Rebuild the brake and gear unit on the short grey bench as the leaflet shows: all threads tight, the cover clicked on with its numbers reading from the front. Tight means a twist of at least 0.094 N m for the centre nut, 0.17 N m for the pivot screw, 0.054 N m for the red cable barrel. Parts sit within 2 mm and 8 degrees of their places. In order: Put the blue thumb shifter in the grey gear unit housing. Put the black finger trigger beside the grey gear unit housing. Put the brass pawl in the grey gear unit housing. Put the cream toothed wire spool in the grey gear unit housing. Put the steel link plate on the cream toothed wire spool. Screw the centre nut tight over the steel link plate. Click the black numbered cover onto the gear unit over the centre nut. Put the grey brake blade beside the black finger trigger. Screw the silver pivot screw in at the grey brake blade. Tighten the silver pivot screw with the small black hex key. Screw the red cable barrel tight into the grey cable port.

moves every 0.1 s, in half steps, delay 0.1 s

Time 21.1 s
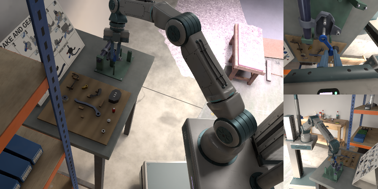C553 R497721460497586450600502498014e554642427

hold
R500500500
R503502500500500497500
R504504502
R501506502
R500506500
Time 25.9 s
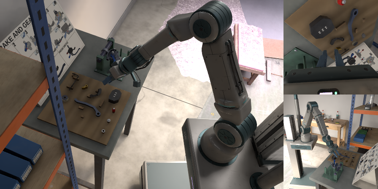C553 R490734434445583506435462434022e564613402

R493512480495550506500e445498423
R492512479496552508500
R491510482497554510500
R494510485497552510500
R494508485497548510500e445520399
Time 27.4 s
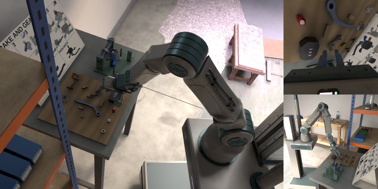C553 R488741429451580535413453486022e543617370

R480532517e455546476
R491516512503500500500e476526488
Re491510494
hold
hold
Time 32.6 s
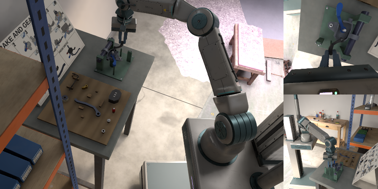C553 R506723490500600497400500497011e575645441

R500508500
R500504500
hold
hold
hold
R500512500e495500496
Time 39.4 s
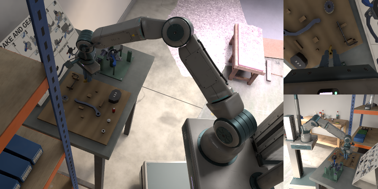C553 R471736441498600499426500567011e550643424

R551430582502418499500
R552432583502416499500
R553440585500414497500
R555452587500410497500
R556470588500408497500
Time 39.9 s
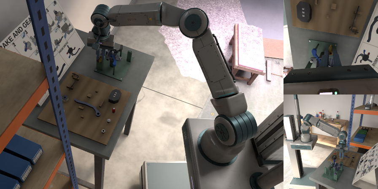C553 R484720461499600500400499501011e564640433

R556488588500408500500
R549510579500420500500
R538524561500436500500
R520528533500464500500e510518513
R507524512
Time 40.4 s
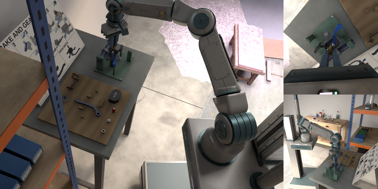C553 R496720480498600499421498439011e574647441

R500514500502498499500
hold
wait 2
R503500500
R507502502498500501500
R507506502
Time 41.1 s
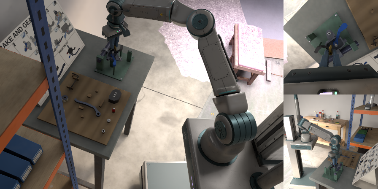C553 R497722481498600499422498437011e574648442

R503508500
R499508498
R499506498
R502504499
hold
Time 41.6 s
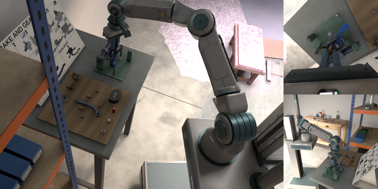C553 R497724481498600499422497437011e575648442

hold
R500500500
hold
R500504500
R500514500
R500520500
R500518500
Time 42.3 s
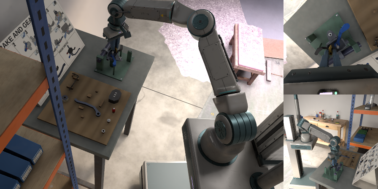C553 R497725481498600499422497437011e575649443

R500510500
hold
hold
hold
R500500500500500500514
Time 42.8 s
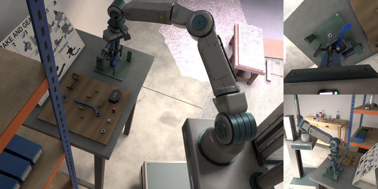C553 R497728481498600499422497437011e575650443

R499500498500500500508
hold
hold
R500494500
R500468500
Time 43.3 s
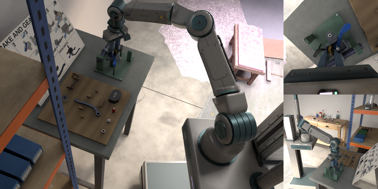C553 R497728481498600499422497437019e575650443

R500436500
R500416500
R500416500
R500418500
R500424500
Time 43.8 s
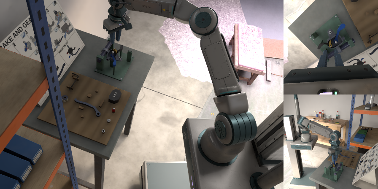C553 R497712481497600499422497437019e575644441

R500448500
R500480500
hold
hold
hold
hold
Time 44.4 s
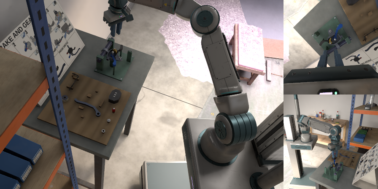C553 R497703481498600499423497437019e575641439

R501502502502500499500
R504502505506500498500
R504504509509498498500
R508506514512496496500
R509510518515494496500e507498502
R508510521518494494500e506498501
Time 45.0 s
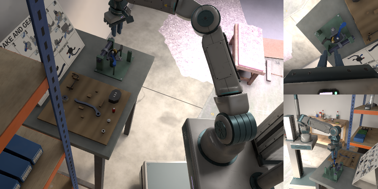C553 R499704483500600505424503436019e575640438

R509510526522492493500e506498501
R509508528527490492500e506494498
R508508531530486493500e510492500
R507506532532484493500e512490499
R504504535534482495500e512490499
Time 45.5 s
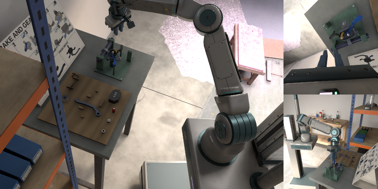C553 R501707490504596527430522432019e577639438

R500500533535478494500e512490496
R493494530538474494500e512490496
R486490525541470494500e513490498
R478486521540466497500e515488496
R471482514540462497500e515486496
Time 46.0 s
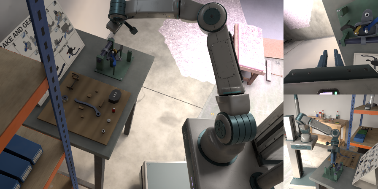C553 R499706498499582557447548430019e580637438

R460478503542456499500e514486495
R449474488540452500500e514486495
R444474475538450501500e515486494
R437472459537446502500e515484494
R431474441534440502500
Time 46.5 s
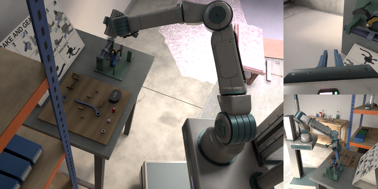C553 R488700496473558577473572436019e583634437

R427472425532438503500
R424468412529436506500e509482488
R421462401529436508500e504480485
R421458391526436508500e498478481
R427462382522434503500e497478480
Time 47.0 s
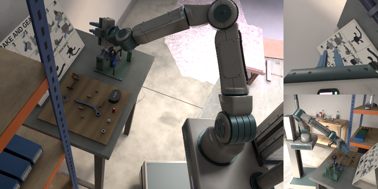C553 R469692476432535564500588452019e585629434

R438472374520434500500e499476478
R455486369518436494500e497478480
R471502364519438488500e497478480
R487514372521440482500e499478478
R505530379522442476500e499480478
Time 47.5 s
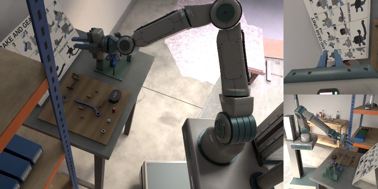C553 R456687444408531524525594476019e584623428

R519540391521446472500e499480478
R532550406523452468500e499480478
R543554423526458465500e499482478
R550558440531462464500e500484480
R553556458534468465500
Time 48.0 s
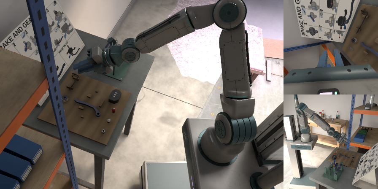C553 R463699419415553495552584512019e584617422

R556552475535472466500
R556546491536476468500e501486482
R555540507537480470500e503488488
R549530519540484473500e501488484
R545524524539486476500e501486482
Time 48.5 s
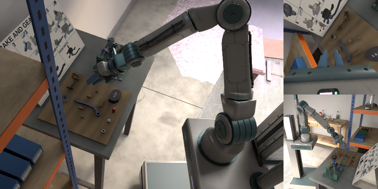C553 R476711415435576499566558547019e584613416

R539514528540490480500e501488482
R534506535538492484500e501488482
R526498535538492487500e500488483
R522494536536492491500e500490483
R515490534532494493500e501490484
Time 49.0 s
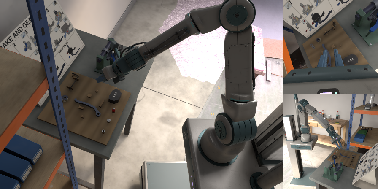C553 R485714423446582521568528567019e584610411

R511486532531496494500e499492486
R508482527529496498500e499492486
R504482522526496498500e500492487
R503482520522496499500
R500482517518498501500
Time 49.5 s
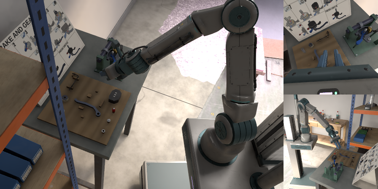C553 R487710430447576538566508575019e584607408

R501486514516498501500
R500488510513498500500
R500492507508498501500
R500494503
hold
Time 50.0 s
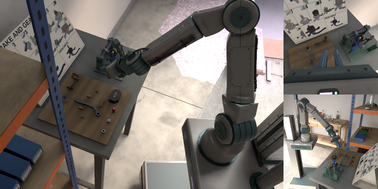C553 R487707433446571545565500576019e584606406

hold
hold
R487512492501498502521
R471526484502496503500
R448544474502494503500
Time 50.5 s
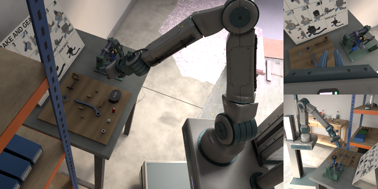C553 R486708432445570545564501577034e584607407

R436552468504494505500
R428558461505494506500
R427560459505492506500
R430560460505492506500e425574533
R430558463505492506500e428576527
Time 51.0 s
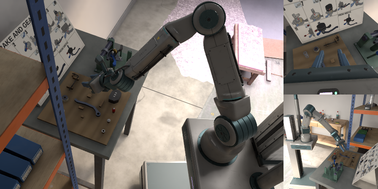C553 R470722423440567544560500580040e567621417

R428558461503492508500
R431556461503492508500
R443548467504494505500
R459534476504496505500
R479518488
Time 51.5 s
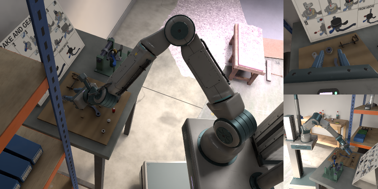C553 R453735415434562543555501583040e550638420

hold
hold
R500498500
hold
hold
R479520518
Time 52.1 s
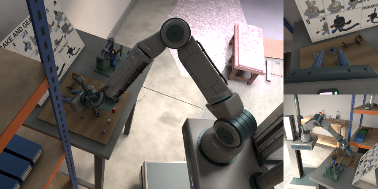C553 R452737414434561543555501584040e547642420

R460540533498502501500
R461552532e476556515
R481542514e482546513
R495524504501500502500
hold
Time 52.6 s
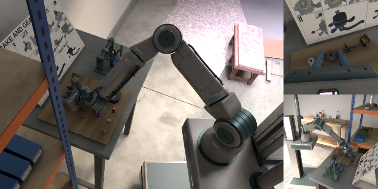C553 R445746419434561543556502583040e543651422

hold
hold
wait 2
R502500499500500500460
hold
R500500500
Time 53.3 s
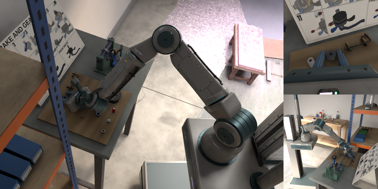C553 R445746419434561544556502583026e542652422

hold
R500492500
R500478500
R500466500
R500462500
R500470500
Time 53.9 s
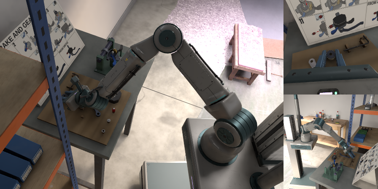C553 R445743419433561544556502583026e543649422

R500484500
R500496500
hold
hold
R516492518500510500500
R534482539500522500500e516484505
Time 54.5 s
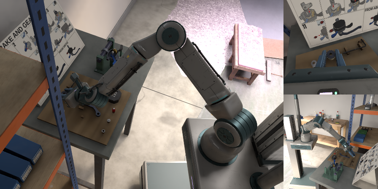C553 R445739419433561544556502583026e544646421

R556468565500536500500e526472505
R571462582500546500500e532466503
R579458593500552500500e533462500
R582458593500554500500e531466502
R581456595500554500500e531468502
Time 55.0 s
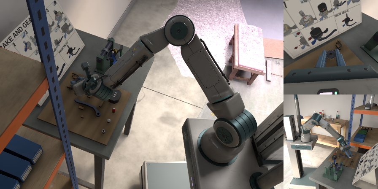C553 R459732435450561561578502562026e551639422

R581458595500554500500e530474503
R581456595500554500500e528478504
R582456593502554499500e526482505
R581458592502552499500e525486506
R579462589500550500500e522492509
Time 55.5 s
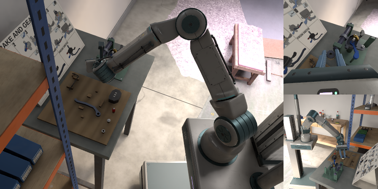C553 R479722458482561577598502521026e559632423

R567476577500544500500e514502512
R554494562500536500500e505512514
R531512534502522499500e497516512
R512518513
R501514502
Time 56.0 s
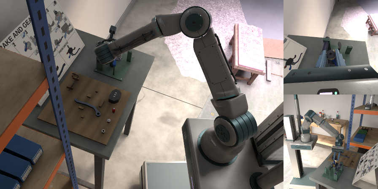C553 R494718475509562578599502487026e562633426

hold
hold
hold
R502504499498500501500
R504510499497500500500
R504512499
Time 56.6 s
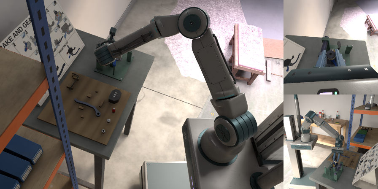C553 R495720476509562578599502487026e561634426

R503510500
R500508500
R500508500
hold
hold
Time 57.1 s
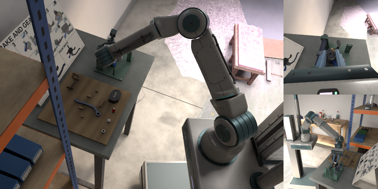C553 R495722476510562578599501487026e561635427

hold
R500514500
R499526498
R499530498
R499522498
R499512498
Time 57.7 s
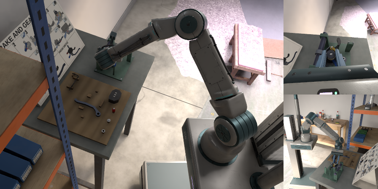C553 R495726476510562578599501486026e559637427

hold
hold
R499502498500500500515
R499502498500500500508
hold
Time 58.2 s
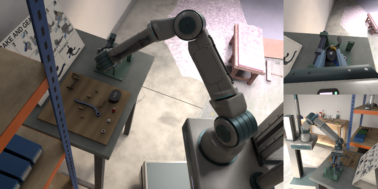C553 R495728476510562578599501487031e559638428

hold
R502498499
R502488499
R502474499e512488499
R502458499e516480495
R502452496e516476491
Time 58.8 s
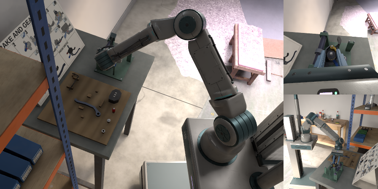C553 R495726476510562578599501487034e560637427

R499454498499502498500e513476488
R484464482493512500500
R462486449482532506500
R439510421473548508500
R428528407470556510500e412572483
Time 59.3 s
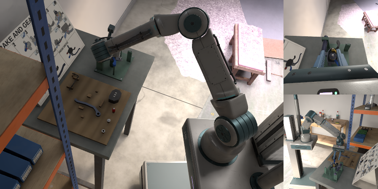C553 R492716471516566573597502477034e559634424

R429534401471560514500e413580480
R429536401472560519500e421580474
R426534401473560520500e430576467
R426536401474560525500
R427536399476560528500
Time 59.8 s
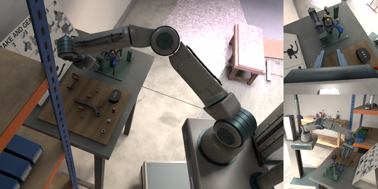C553 R474724447535585539574500433034e538653418

R427538399481560532500
R427536399484560532500
R426536401486560535500
R427536402490560537500e491512492
R427536402493560540500e500502500
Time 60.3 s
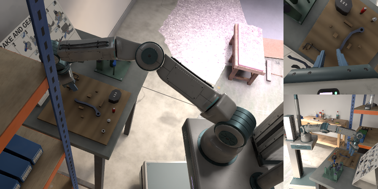C553 R455733422523597506529499404034e528664411

R435534413496554535500e500498497
R450524433499542526500
R468514457500526517500
R484506479
R498502497500504503500
